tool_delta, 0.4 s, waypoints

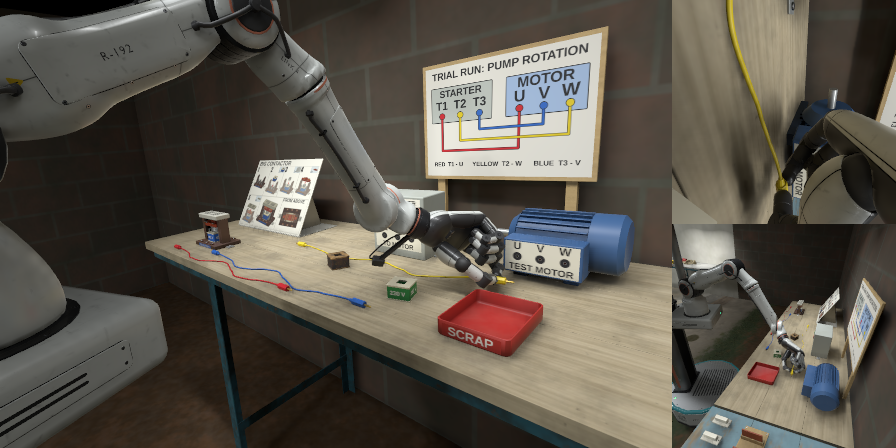R 311 308 709, 62 59 -51, 65 -1 76, 0, tips 24 52 154, 26 81 157, 9 64 89, -15 61 80, -31 59 72. Base. Camera 1111, -2 22 97, 100 8 0

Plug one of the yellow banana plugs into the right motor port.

R472497499477495475501t501510495i502488494m500500500r500500500l501500500
